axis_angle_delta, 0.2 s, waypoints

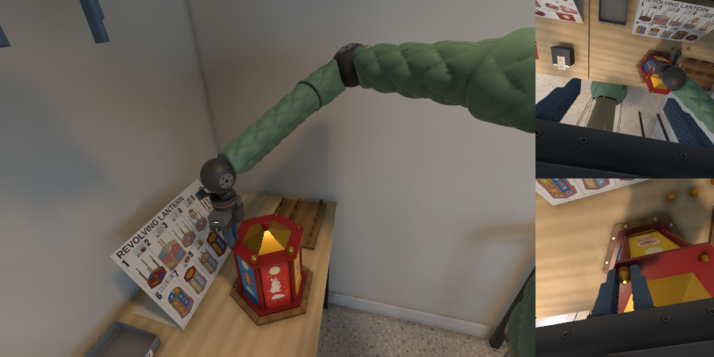R 694 -269 230, 0 0 -100, 9 -100 0, 17. L 738 -65 746, 0 0 -100, 0 -100 0, 110. Base. Camera 350 162 710, 39 -79 -48, -92 -39 -9

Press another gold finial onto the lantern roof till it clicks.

right position: 0.1 0.0 0.1; rotation: -0.93 -0.36 0.07 0.4; gripper: 3.1
left position: 0.0 0.0 0.0; rotation: 0.97 0.25 0.08 0.1
